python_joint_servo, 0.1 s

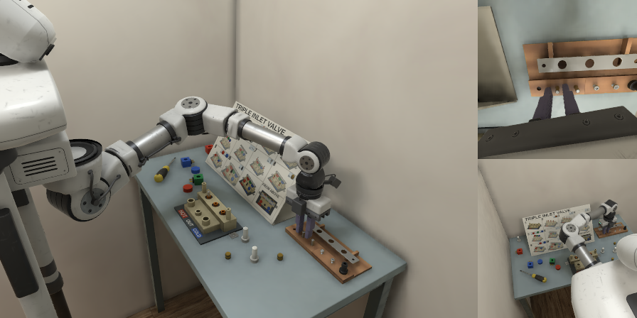R joints -24 105 96 92 75 83 -77, 746 -211 36, 0 -1 -100, 17 -99 1, 21. Torso joints 545. Base. Camera 208 -750 646, 46 75 -47, 86 -51 1
arm.servo_j([-0.410, 1.832, 1.684, 1.608, 1.309, 1.447, -1.340])
arm.gripper.move(0.021)
torso.move(0.545)
base.move(0.000, 0.000, 0.000)

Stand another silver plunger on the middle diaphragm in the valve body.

arm.servo_j([-0.412, 1.830, 1.687, 1.613, 1.312, 1.443, -1.343])
